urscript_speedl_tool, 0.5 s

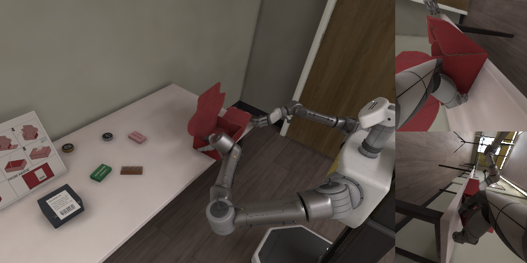R 442 940 1316, -79 46 41, -48 -4 -88, 51, tips 13 17 134, 25 84 135, 6 85 135, -11 86 131. L 102 941 1040, -68 69 25, -48 -15 -86, 18, tips 16 -33 134, 19 -68 134, 6 -67 134, -11 -64 130. Base. Camera 1748, 6 62 78, 100 -9 0

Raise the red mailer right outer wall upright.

speedl(in_tool([0.000, 0.000, -0.001, 0.00, 0.00, 0.00]), a=5) # right
rq_move(129) # right
set_thumb([0.000, 0.000, 0.000]) # right
set_index([0.000, 0.000, 0.000]) # right
set_middle([0.000, 0.000, 0.000]) # right
set_ring([0.000, 0.000, 0.000]) # right
speedl(in_tool([0.011, -0.003, 0.023, -0.08, -0.23, -0.17]), a=5) # left
rq_move(223) # left
set_thumb([0.000, 0.000, 0.000]) # left
set_index([0.004, 0.016, 0.001]) # left
set_middle([0.001, 0.009, 0.000]) # left
set_ring([0.000, -0.005, 0.001]) # left
set_base([0.000, 0.000, 0.000])
